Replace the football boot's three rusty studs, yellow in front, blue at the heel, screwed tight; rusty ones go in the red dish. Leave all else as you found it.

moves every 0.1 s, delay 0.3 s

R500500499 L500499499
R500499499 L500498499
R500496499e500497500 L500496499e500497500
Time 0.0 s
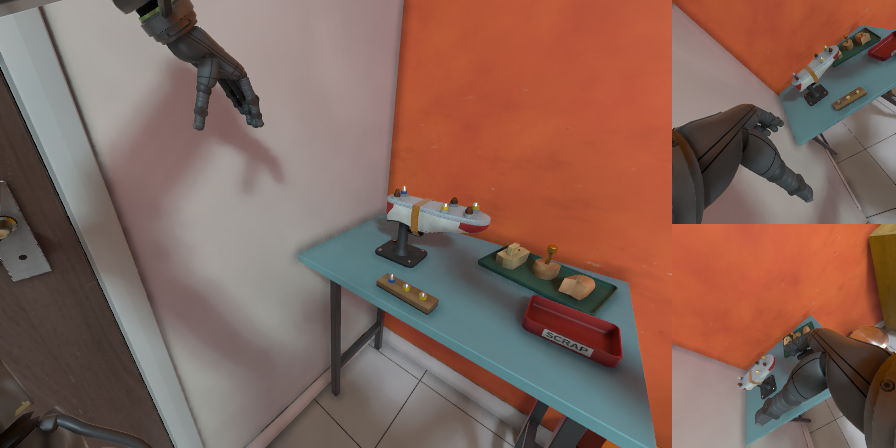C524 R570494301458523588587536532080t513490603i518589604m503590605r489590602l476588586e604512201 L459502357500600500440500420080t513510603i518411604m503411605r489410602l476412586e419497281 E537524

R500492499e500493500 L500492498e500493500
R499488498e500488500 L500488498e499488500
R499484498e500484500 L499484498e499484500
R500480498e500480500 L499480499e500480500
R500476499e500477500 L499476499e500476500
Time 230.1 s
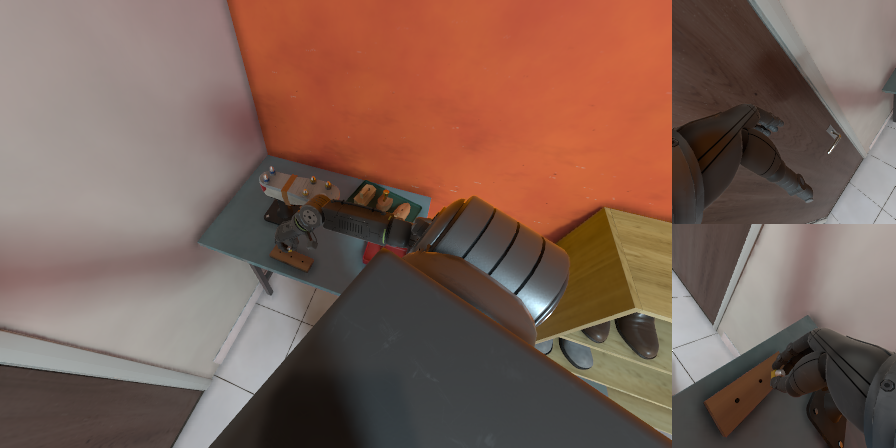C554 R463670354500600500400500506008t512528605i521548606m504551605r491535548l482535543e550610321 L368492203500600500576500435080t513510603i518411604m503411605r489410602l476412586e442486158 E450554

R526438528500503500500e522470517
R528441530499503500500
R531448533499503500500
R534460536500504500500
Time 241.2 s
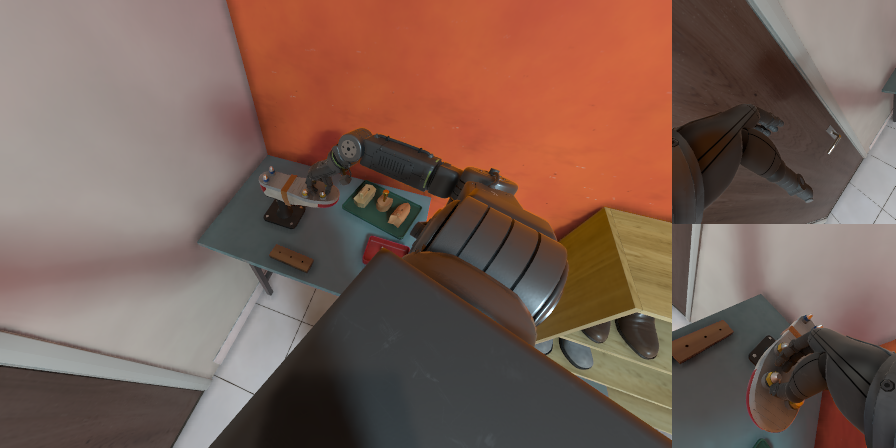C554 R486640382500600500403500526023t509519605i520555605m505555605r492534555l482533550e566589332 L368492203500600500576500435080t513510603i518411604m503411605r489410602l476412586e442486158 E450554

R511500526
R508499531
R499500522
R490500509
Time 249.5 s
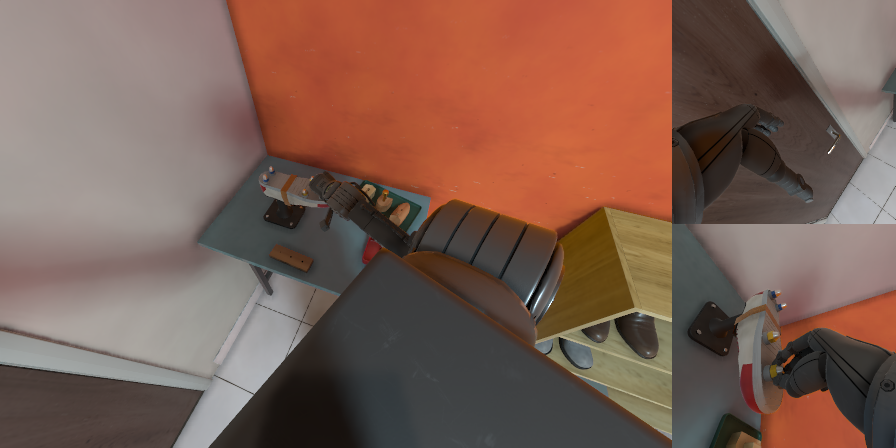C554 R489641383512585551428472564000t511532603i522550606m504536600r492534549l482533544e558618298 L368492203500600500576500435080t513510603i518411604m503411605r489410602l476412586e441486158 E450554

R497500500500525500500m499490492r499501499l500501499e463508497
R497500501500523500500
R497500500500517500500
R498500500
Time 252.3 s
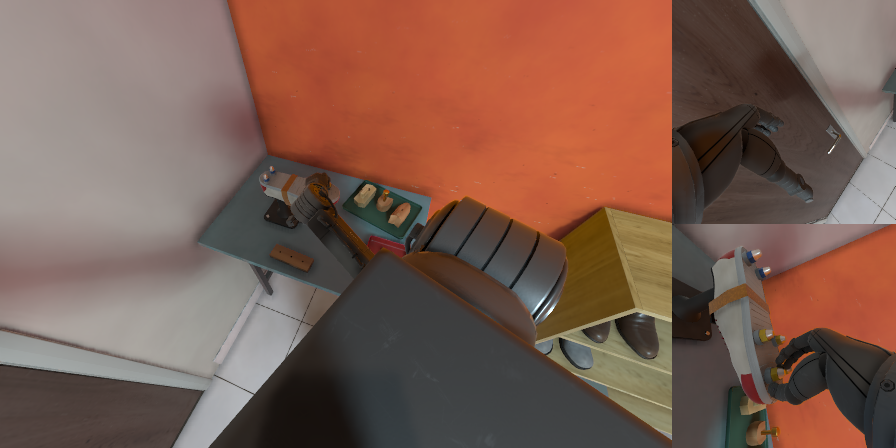C554 R489641382535585540466472590025t512520604i520558605m506559605r492534555l482533549e534625292 L368492203500600500576500435080t513510603i518411604m503411605r489410602l476412586e442486158 E450554

hold
R502491500
R502482499t500496500i500504500m500504500
R502470498t500490500i500509500m500510500
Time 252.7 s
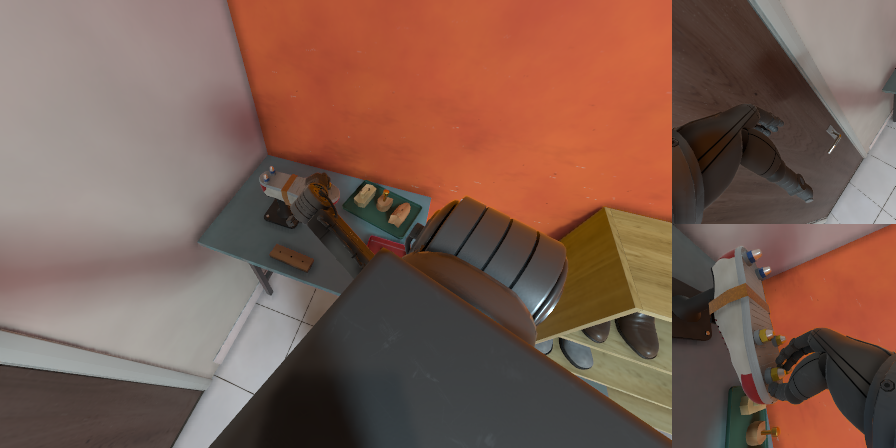C554 R489641382535585540465472590024t512521604i520558605m505557605r492534555l482533550e534625292 L368492203500600500576500435080t513510603i518411604m503411605r489410602l476412586e442486158 E450554

R502462496t500485500i500515500m500515500
R505458489504500501500t500482500i500517500m500517500
R508459481509500503500m500513500e510501491
R513463471514500505500e520502477
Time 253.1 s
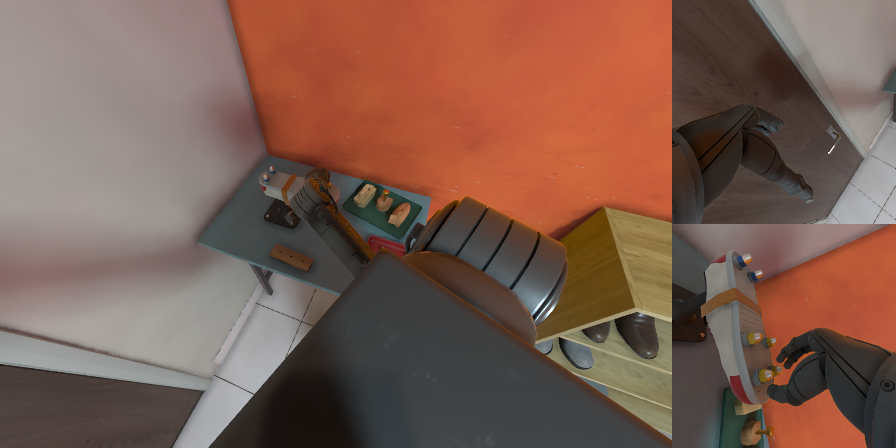C554 R489635382535585540465472589035t512516604i520563605m505563605r492534555l482533550e533625292 L368492203500600500576500435080t513510603i518411604m503411605r489410602l476412586e442486158 E450554

R515468466517500506500e526502467
R514476467516500506500e524501465
R511483474513500505500e519500471
R507490484e511499481
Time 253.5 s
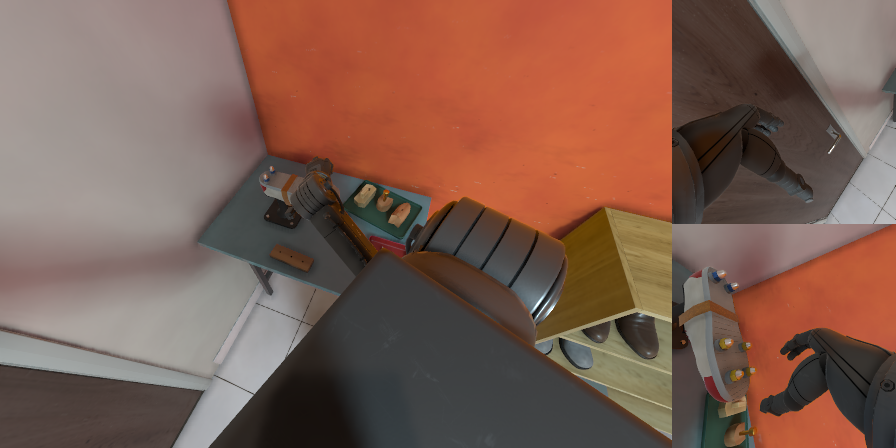C554 R491622376531582548466462586065t512501604i520578605m505579605r492534555l482533550e536625290 L368492203500600500576500435080t513510603i518411604m503411605r489410602l476412586e442486158 E450554

Re505499491
hold
hold
hold
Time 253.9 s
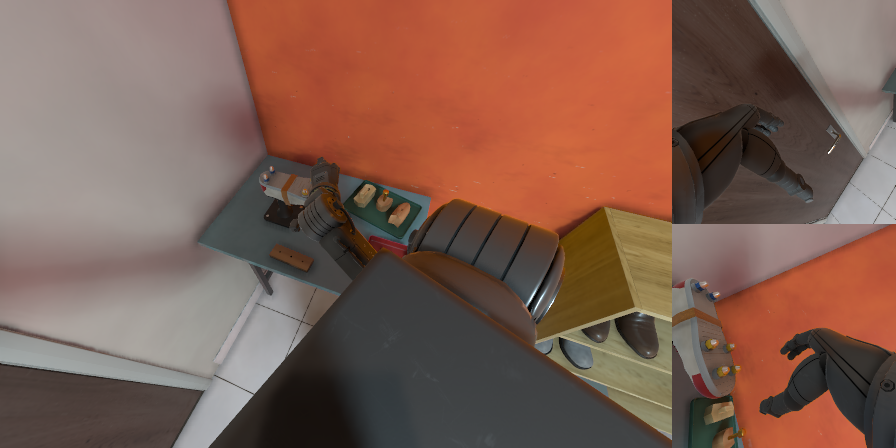C554 R494616369527576559469449580066t512500604i520578605m505579605r492534555l482533550e542626281 L368492203500600500576500435080t513510603i518411604m503411605r489410602l476412586e442486159 E450554

hold
hold
hold
hold
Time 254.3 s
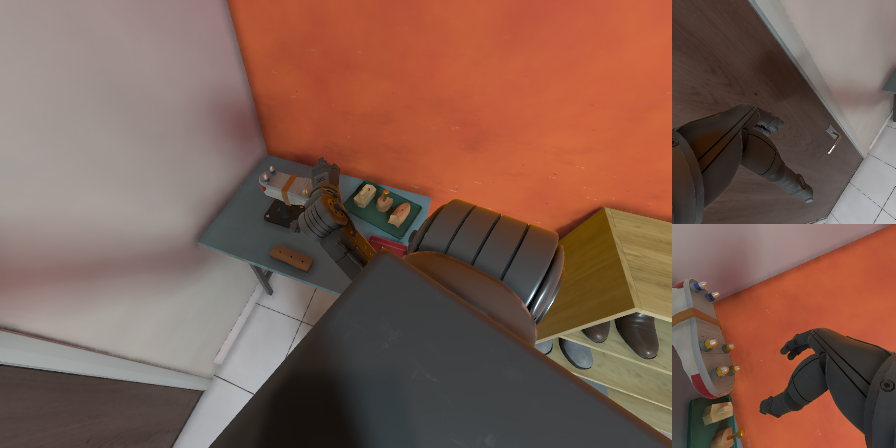C554 R494616368527576559469449580066t512500604i520578605m505579605r492534555l482533550e543626280 L368492203500600500576500435080t513510603i518411604m503411605r489410602l476412586e442486158 E450554

hold
hold
hold
hold
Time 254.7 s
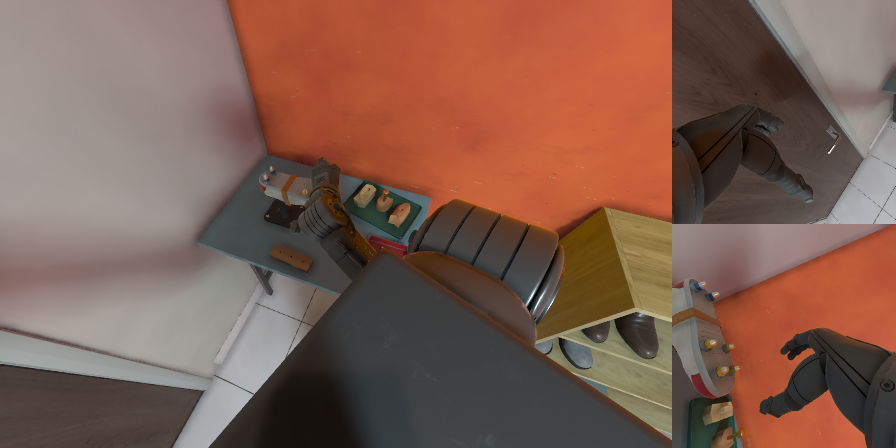C554 R494616368527576559469449580066t512500604i520578605m505579605r492534555l482533550e543626280 L368492203500600500576500435080t513510603i518411604m503411605r489410602l476412586e442486158 E450554

done
